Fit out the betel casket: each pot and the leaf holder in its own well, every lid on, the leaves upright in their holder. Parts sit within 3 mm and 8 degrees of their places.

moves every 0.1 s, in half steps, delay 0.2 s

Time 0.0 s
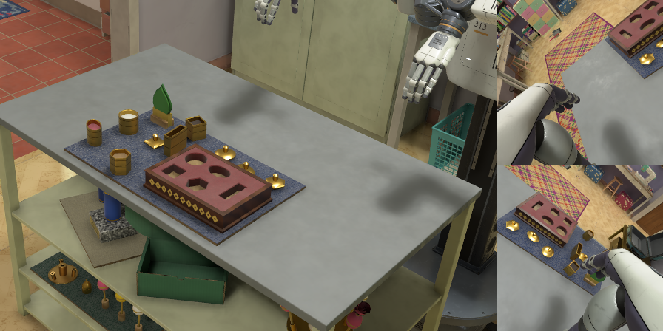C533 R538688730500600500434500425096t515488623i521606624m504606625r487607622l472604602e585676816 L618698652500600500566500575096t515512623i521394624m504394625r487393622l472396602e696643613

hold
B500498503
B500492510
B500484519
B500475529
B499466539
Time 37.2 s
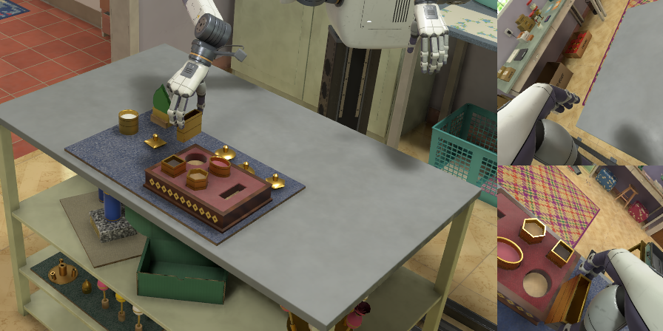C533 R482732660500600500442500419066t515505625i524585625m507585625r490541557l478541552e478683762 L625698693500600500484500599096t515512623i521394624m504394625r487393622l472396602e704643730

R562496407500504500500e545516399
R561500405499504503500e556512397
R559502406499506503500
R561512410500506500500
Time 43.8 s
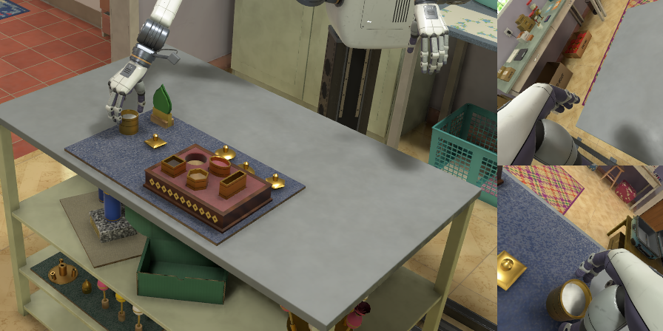C533 R438755700500600500434500425064t515507624i524586625m507586625r490540566l479539559e478673790 L625698693500600500484500599096t515512623i521394624m504394625r487393622l472396602e704643730

R502502499t500504500i500495500m500495500
Rt500504500i500495500m500495500
Rt500504500i500495500m500495500
R500500500t500504500i500495500m500495500
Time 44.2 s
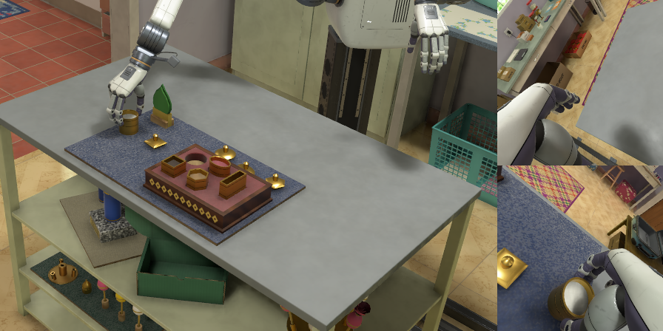C533 R438756700500600500434500425054t515512624i524580625m507580625r490540566l479539559e477673790 L625698693500600500484500599096t515512623i521394624m504394625r487393622l472396602e704643730

Rt500503500i500499500m500499500
Rt501510499i500497500m500497499r500500498l500501499
R500496500t501517498i499494499m499494498r500500497l501500497
R500480500t501518498i499492499m499492498
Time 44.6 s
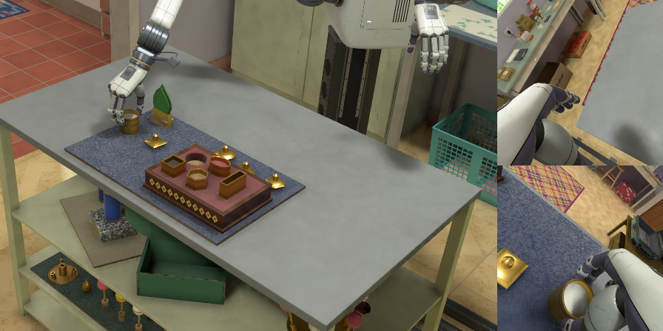C533 R438756700500600500434500425050t515512625i524577626m507577626r490540566l479539559e477673790 L625698693500600500484500599096t515512623i521394624m504394625r487393622l472396602e704643730

R504462495500502500500t501519497i499490498m500490497r500500497l501500497
R517442482500506500500t501518497i499489498r500500497
R534430467500510500500m500490498l500500498
R552438448500510500500i499490499r500500497l500500498
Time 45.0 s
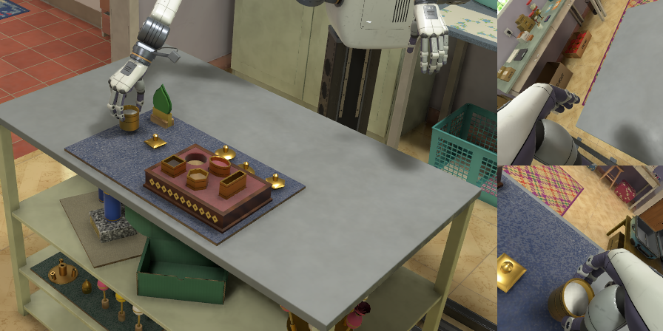C533 R439751699500600500433500426047t515515624i524577625m506576625r490540562l479539556e478672791 L625698693500600500484500599096t515512623i521394624m504394625r487393622l472396602e704643730

R565458434500510500500
R569476426500510500500m500491498r500501497l500501498
R573486424500510500500
R574494425500510500500
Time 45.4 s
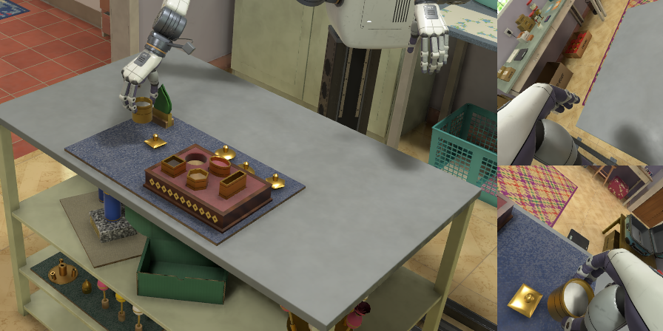C533 R450740688500600500428500431047t515515624i524577626m506576625r490540559l479539554e477673787 L625698693500600500484500599096t515512623i521394624m504394625r487393622l472396602e704643730

R574498425500510500500r500501498l500501499
R575500424500510500500
R574500425500510500500
R572500427500510500500r499502499l500501499
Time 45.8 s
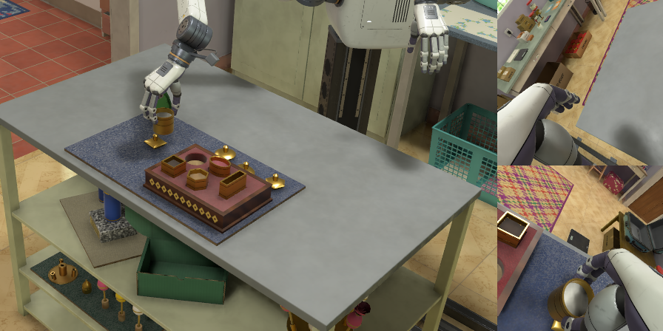C533 R465739672500600500423500437047t515515624i524577626m506576625r490541557l478541552e476678773 L625698693500600500484500599096t515512623i521394624m504394625r487393622l472396602e704643730

R570500428500510500500
R561502438500508500500
R551506449500506500500
R534512467500504500500
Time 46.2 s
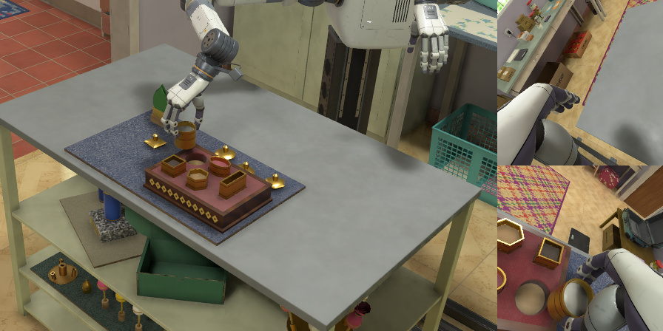C533 R480739657500600500418500443047t515515624i524577626m506576625r490543556l478542551e480686755 L625698693500600500484500599096t515512623i521394624m504394625r487393622l472396602e704643730

R517516482e510506478
R506512494e504498491
hold
hold
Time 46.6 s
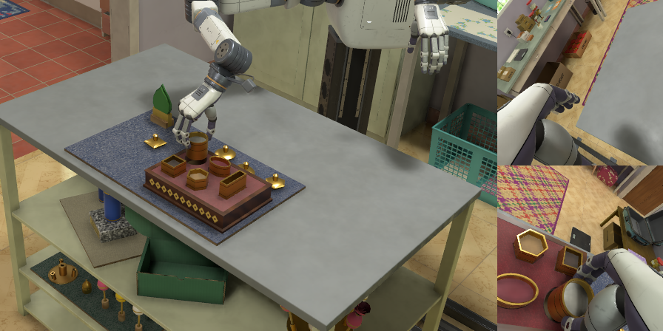C533 R487742650500600500417500445047t515515624i524577626m506576625r490543556l478542551e483690745 L625698693500600500484500599096t515512623i521394624m504394625r487393622l472396602e704643730

hold
R498506501
R498512501498502501500
R498516501
R500518500
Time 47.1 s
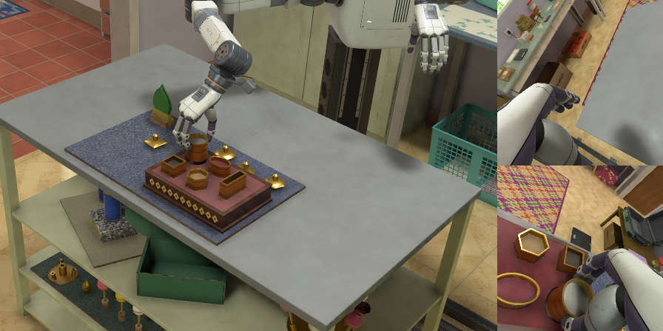C533 R486743650500600500417500445047t515515624i524577626m506576625r490543556l478542551e483690745 L625698693500600500484500599096t515512623i521394624m504394625r487393622l472396602e704643730

R500520500
R500522500
R500520500
R500518500
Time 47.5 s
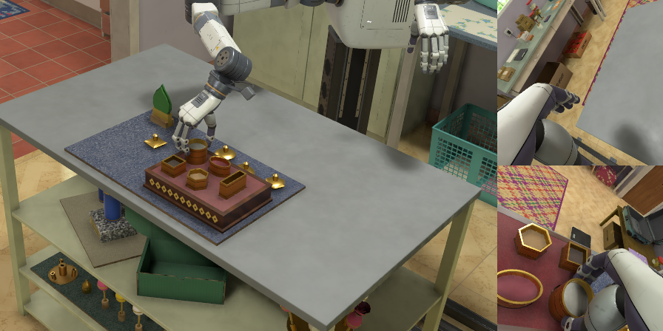C533 R486747650500600499416499445047t515515624i524577626m506576625r490543556l478542551e484691745 L625698693500600500484500599096t515512623i521394624m504394625r487393622l472396602e704643730

R500512500
R500506500
hold
R500504500
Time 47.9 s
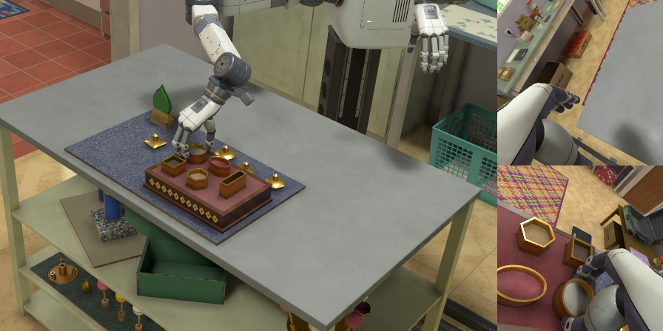C533 R486750650500600499416499445047t515515624i524577626m506576625r490543556l478542551e484691745 L625698693500600500484500599096t515512623i521394624m504394625r487393622l472396602e704643730

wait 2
R500502500t500514498i499493499m500493498
Rt500505500i500497500m500498500
R500498500t500499500i500501500m500501500
R500492500t500497500i500503500m500503500
R500484500t500495500i500505500m500505500
R500478500t500494500i500508500m500508500r500498504l501498504
R500476500t500497500i500505500m500506500r500499503l500499503
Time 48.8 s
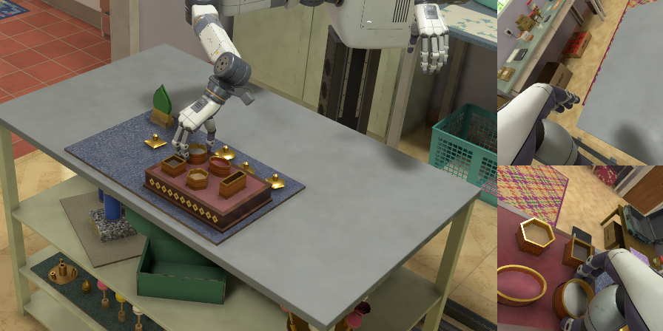C533 R486750650500600499416500445051t515512625i524578626m506578626r490543556l478542551e484691745 L625698693500600500484500599096t515512623i521394624m504394625r487393622l472396602e704643730

R500480500t500500499m500503500r500498507l501498506
R500488500t500501500r500499504l500500503
Rt500501500r500500504l500500503
Rr500500502l500500502
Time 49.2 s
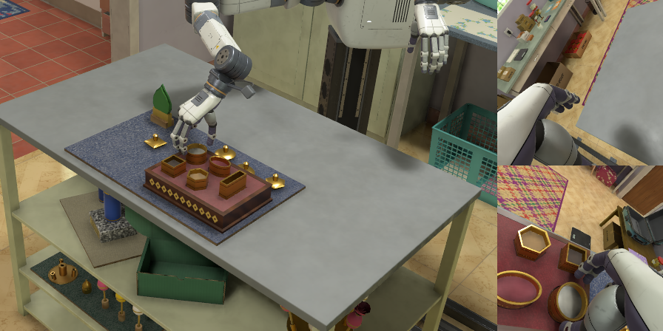C533 R486745650500600499416499445062t515508624i524585626m506585626r490542560l478540555e484691745 L625698693500600500484500599096t515512623i521394624m504394625r487393622l472396602e704643730

Rr500500502
R503498501t500506500i499495500m500494500r500499503l501499502
R518488503500504500500t500512500i499489500m500488500
R538480504500512500500t500512500i500489500m500488500
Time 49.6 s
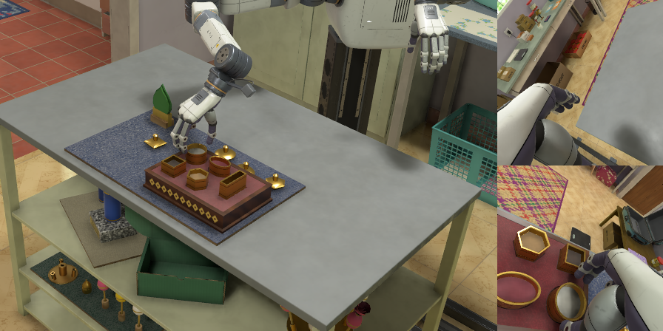C533 R486744650500600499416499445061t515509624i524585626m506585626r490541564l478540558e484690745 L625698693500600500484500599096t515512623i521394624m504394625r487393622l472396602e704643730

R571486508500518500500t500506500m500496500
R595498512500524500500t500504499i500497499m500497499r500500499
R605512512503526501500t500502500i500496500m500496500r501500500e529514449
R600524513503524501500t500503500m500496500r501500500
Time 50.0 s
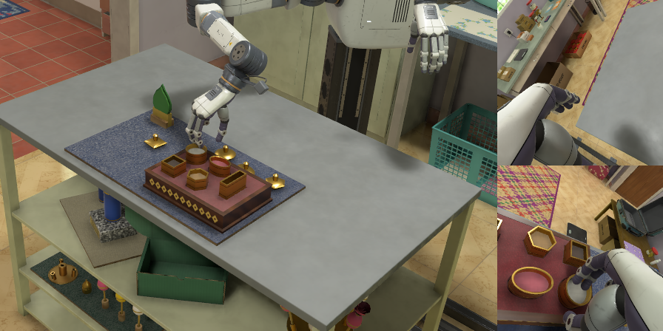C533 R497742652500600499411499454038t515521624i524573626m506574626r490540566l479539559e485691742 L625698693500600500484500599096t515512623i521394624m504394625r487393622l472396602e704643730

R582538510502522499500t500503500i500497500m500498500r500500499
R557548509502518499500t501511498i499493498m500495498r499500497l500501498
R531544504502514499500t500501500i500500499m500499500r499500500l501500500
R513532501i500501500m500501500l500500501
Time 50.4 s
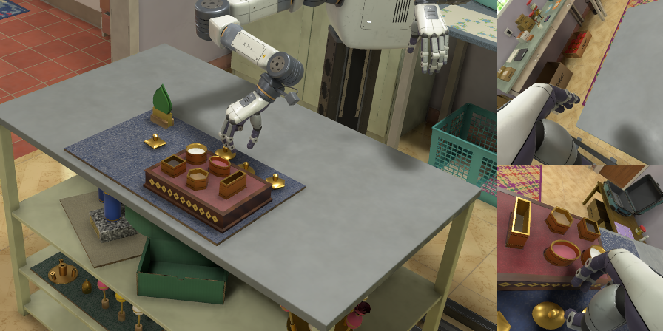C533 R514746654500600499405499468031t515524624i524570626m506570625r491540566l479539559e491695732 L625698693500600500484500599096t515512623i521394624m504394625r487393622l472396602e704643730

R503518501500504500500r500500502
Ri500501501
Rt500499500
hold
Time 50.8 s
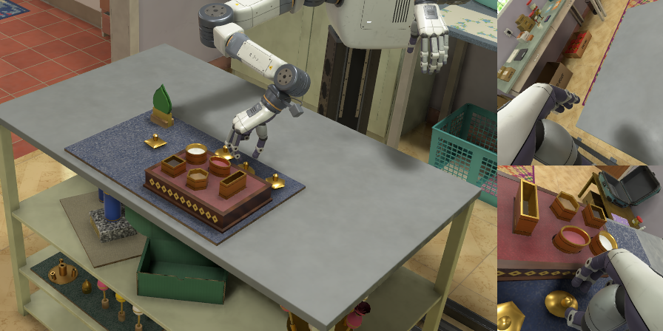C533 R519753655500600500403500475029t515525624i524569625m506570625r490540566l478539560e494699729 L625698693500600500484500599096t515512623i521394624m504394625r487393622l472396602e704643730

R498502501t500505500i500494500m500496500
R498514501t500504500
R500524500t500504500i500494499m500496500
R500528500t500504500i500494500m500496500
R499524498i500495500m500496500
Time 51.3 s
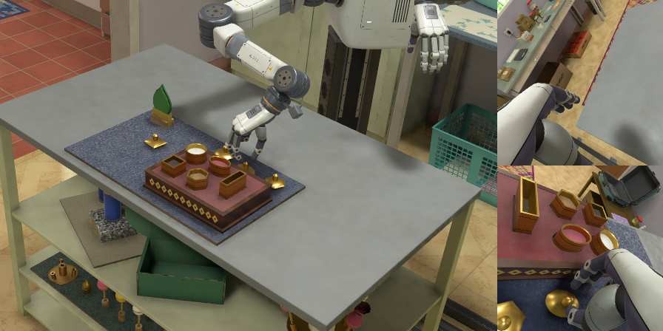C533 R518754655500600500403500475023t515528624i524565626m506567625r490540566l478539560e494699729 L625698693500600500484500599096t515512623i521394624m504394625r487393622l472396602e704643730

R500518500t500503500i500496500m500496500
R500512500t500503500i500494500m500496500
Rt500504500i500495500m500496500
Rt500504500i500495500m500495500
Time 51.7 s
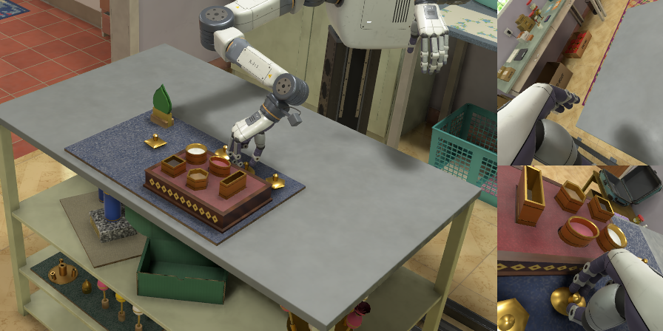C533 R518760655500600500403500475014t515532624i524559625m506562625r490540566l478539560e495701729 L625698693500600500484500599096t515512623i521394624m504394625r487393622l472396602e704643730

Rt500499500i500499499m500495500
Rm500495500
Rt500503499i499497499m500500499
R500498500t501511498i499495499m500499499r500500499l501500499
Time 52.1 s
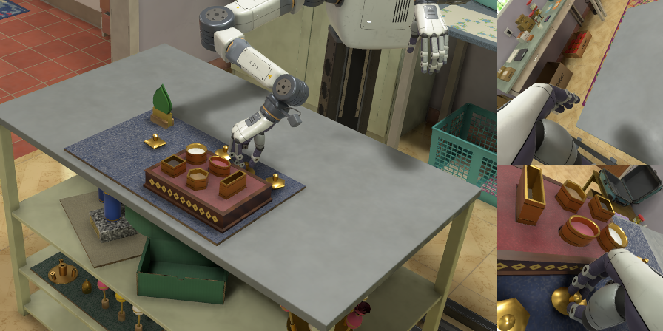C533 R518760655500600500403500475009t515532625i524556626m506557625r490540566l478539560e495701729 L625698693500600500484500599096t515512623i521394624m504394625r487393622l472396602e704643730

R500494500500498500500t501516496i498492498m500497498r500500497l501500497
R500482500t501514496m500495498
R500466500500496500500t502512496i498491497m500494497r500500497l501500497
R495442496500488500500m499493497r500500497l501500497
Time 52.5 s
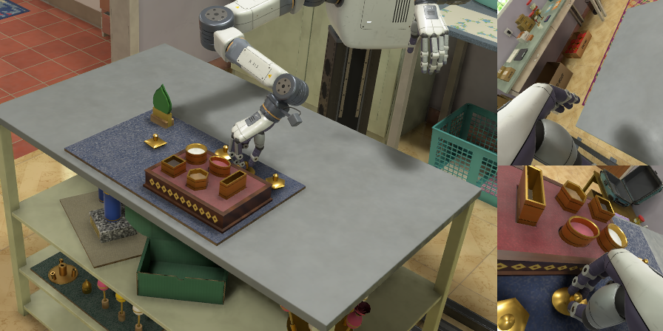C533 R518759655500600500403500474006t514535624i524555626m506557625r490540564l479539558e495701729 L625698693500600500484500599096t515512623i521394624m504394625r487393622l472396602e704643730

R488424489500482500500t503512496
R475418475500478500500t503514496r500500497l500500498e488464507
R462424462500476500500t503516495i498491497m500493497r500501497l500500498
R452444450500476500500t503518494i497490496l500500498
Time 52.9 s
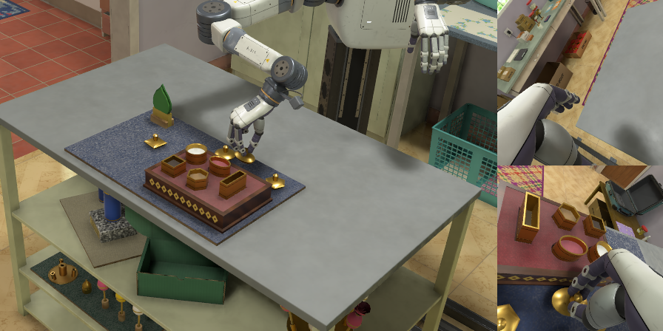C533 R517746653500600500406500465006t514535624i524554626m506556625r490540561l479539555e493697730 L625698693500600500484500599096t515512623i521394624m504394625r487393622l472396602e704643730

R446464444500478500500t503517494r500501498l500501498
R448484448500482500500m500492496r500501498
R456500457498486501500l500501499
R473512472498490501500
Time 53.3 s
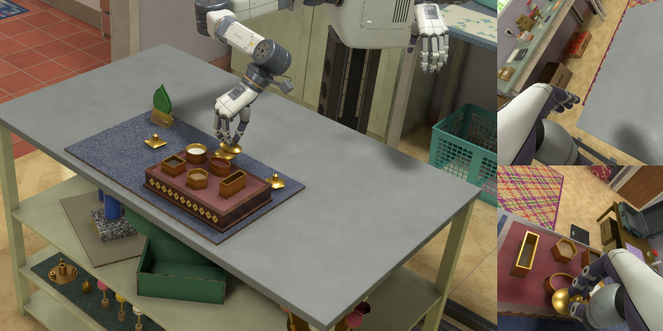C533 R506736643500600500413500450005t514535624i523554626m506556625r490541558l479540552e492692731 L625698693500600500484500599096t515512623i521394624m504394625r487393622l472396602e704643730

R488518489498494501500r500501499l500501499
hold
hold
R502500499499500498500
